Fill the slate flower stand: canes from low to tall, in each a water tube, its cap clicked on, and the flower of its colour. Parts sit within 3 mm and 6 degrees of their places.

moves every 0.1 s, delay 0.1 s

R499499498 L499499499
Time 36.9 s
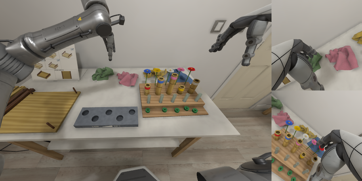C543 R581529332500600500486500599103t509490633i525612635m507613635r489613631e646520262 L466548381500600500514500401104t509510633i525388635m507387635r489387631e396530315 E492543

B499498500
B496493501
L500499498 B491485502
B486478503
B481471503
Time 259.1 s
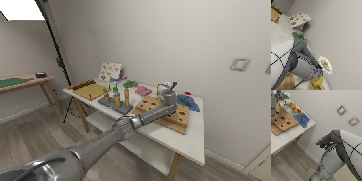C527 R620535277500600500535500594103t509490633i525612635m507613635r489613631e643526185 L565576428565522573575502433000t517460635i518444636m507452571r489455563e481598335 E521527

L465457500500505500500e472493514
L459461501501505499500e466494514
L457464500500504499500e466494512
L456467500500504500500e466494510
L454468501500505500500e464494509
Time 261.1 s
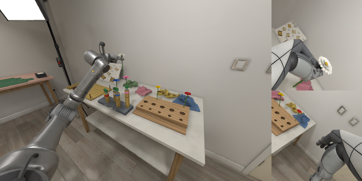C527 R621535277500600500535500594103t509490633i525612635m507613635r489613631e644526185 L470522431587521545546501411000t517459635i518444636m507452571r489454562e405579339 E521527

L455511503500504500500
L466523503500504500500
L476533504500503500500
L487540503500503500500
L495540501
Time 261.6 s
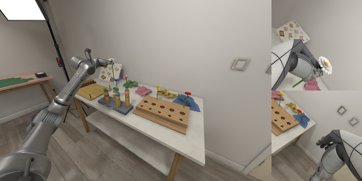C527 R621535277500600500535500594103t509490633i525612635m507613635r489613631e644526185 L451532433589521539540501408000t517459635i518444636m507452571r489454562e391582330 E521527

L499531499500501500500
L500520499
L501509499
hold
hold
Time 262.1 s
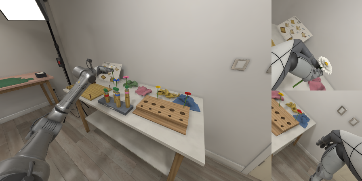C527 R621535277500600500535500594103t509490633i525612635m507613635r489613631e644526185 L451545433590521538539501408000t517459635i518444636m507452571r489454562e390590325 E521527

hold
hold
hold
L500499498
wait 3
L500500499498501500500
L500502500496501499500
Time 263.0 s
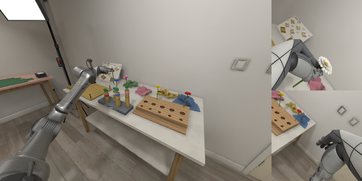C527 R621535277500600500535500594103t509490633i525612635m507613635r489613631e644526185 L451545433590521538539501408000t517459635i518444636m507452571r489454562e390591325 E521527

L499503500495500499500
L500505500495500499500
L500505500494500499500
L500505500494500499500
L499507500495500499500
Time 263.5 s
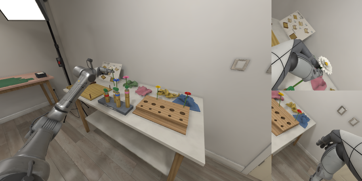C527 R621535277500600500535500594103t509490633i525612635m507613635r489613631e644526185 L451547434591523535538491408000t517459635i518444636m507452571r489454562e390589326 E521527

L499509500497500499500
L499511499
L500513499
L500517499
L500523499
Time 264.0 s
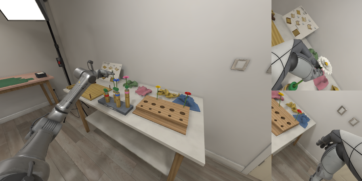C527 R621535277500600500535500594103t509490633i525612635m507613635r489613631e644526185 L451553434591523534538487408000t517459635i518444636m507452571r489454562e390591325 E521527

L500527498
L500529498
L500528498
L500525498
L501518499
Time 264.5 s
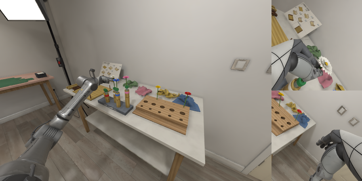C527 R621535277500600500535500594103t509490633i525612635m507613635r489613631e644526185 L451568434591524534538487408000t517459635i518444636m507452571r489454562e391601320 E521527

L500512499e500504497
L500505499
hold
hold
hold
